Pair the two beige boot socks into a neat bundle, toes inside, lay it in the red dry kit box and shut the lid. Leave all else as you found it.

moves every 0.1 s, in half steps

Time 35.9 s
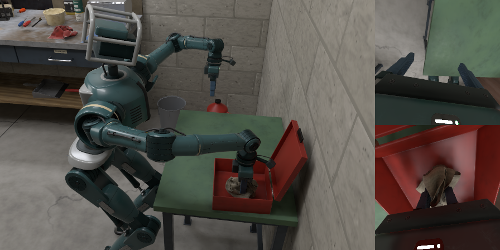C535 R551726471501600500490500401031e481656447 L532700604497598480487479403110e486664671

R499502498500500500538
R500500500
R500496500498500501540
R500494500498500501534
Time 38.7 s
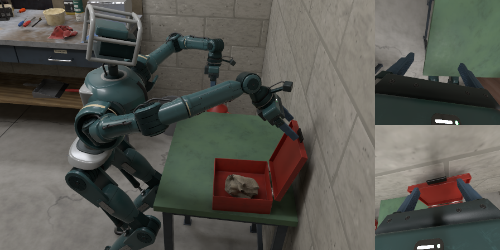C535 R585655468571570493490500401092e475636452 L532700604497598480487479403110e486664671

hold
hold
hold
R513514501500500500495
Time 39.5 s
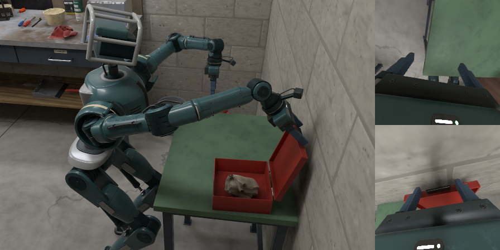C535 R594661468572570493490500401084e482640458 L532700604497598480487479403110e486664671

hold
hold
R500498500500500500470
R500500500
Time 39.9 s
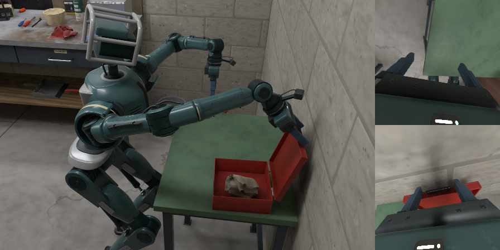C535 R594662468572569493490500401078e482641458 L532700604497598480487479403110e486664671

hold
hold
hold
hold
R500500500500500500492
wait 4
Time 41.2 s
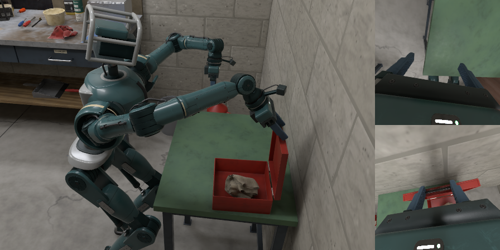C535 R575660470565575493490500401060e472634450 L532700604497598479487479403110e486664671

R383518510502498520500e433484449
R384530512502500520500
R388544510502500520500
R393556511502500520500
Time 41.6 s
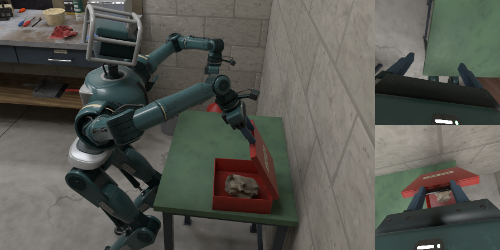C535 R551667472555583495490500400060e458633439 L532700604497598479487479403110e486664671

R402566510502500520500
R409576509502500520500e462516470
R420586507502500520500e470518474
R431598506500500522500e482524478
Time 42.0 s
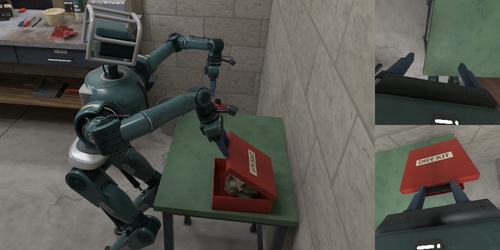C535 R533682474544590496490500400060e449637432 L531700604497598479487479403110e486664671

R445606504500500522500e494528480
R458608502502500520500e505530487
R474594501501500516500e512524492
R486580500501500512500
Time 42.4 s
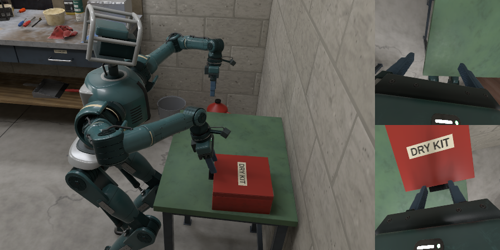C535 R524703475532595497490500400052e449642428 L532700604497598480487479403110e486664671

R491562501500500510500
R496534501
R500500500500500500500
hold
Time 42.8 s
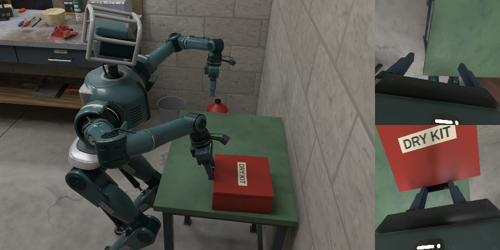C535 R523708475530595497490500400052e450645428 L532700604497598480487479403110e486664671

R502500499500500500503
R502500499500500500503
hold
R500500500500500500535
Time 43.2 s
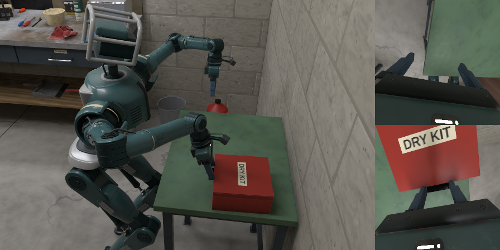C535 R523708475530595497490500400059e450645428 L532700604497598480487479403110e486664671

hold
R497498499500500500540
R496498501500500500538
R496496501
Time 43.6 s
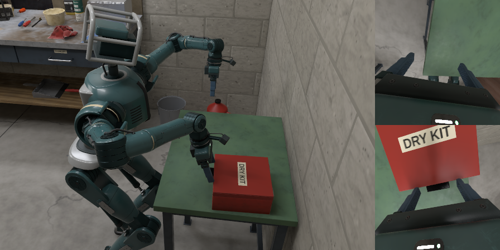C535 R523707475530595497490500400095e450645428 L532700604497598480487479403110e486664671

R496470501
R494434502
R494410502
R493404500e485466513
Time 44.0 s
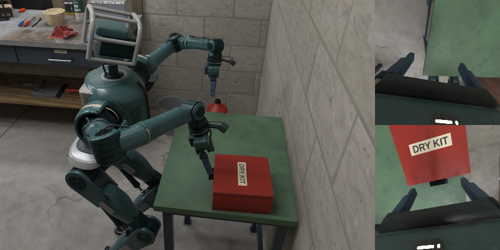C535 R522693475530595498490501400110e447642428 L532700604497598480487479403110e486664671

R493406500e486464515
R494406502e491466516
R496432501
hold
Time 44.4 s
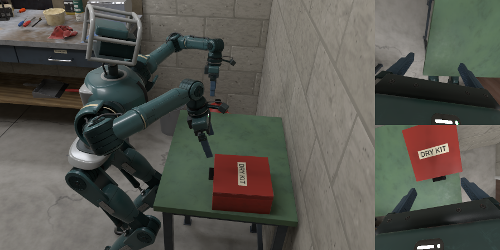C535 R520677475530595498490501400110e445635431 L532700604497598480487479403110e486664671

R502496499
hold
hold
hold
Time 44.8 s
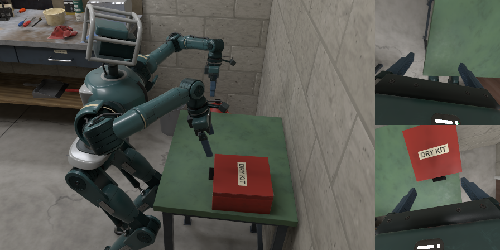C535 R521677475530595498490501400110e445635431 L532700604497598480487479403110e486664671

R500502500
hold
hold
hold
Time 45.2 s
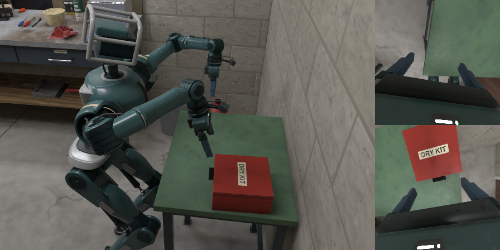C535 R521677475530595498490500400110e445635431 L532700604497598480487479403110e486664671

hold
hold
hold
hold
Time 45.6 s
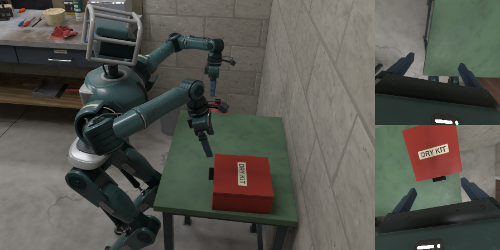C535 R521677475530595498490500400110e445635431 L532700604497598480487479403110e486664671

done
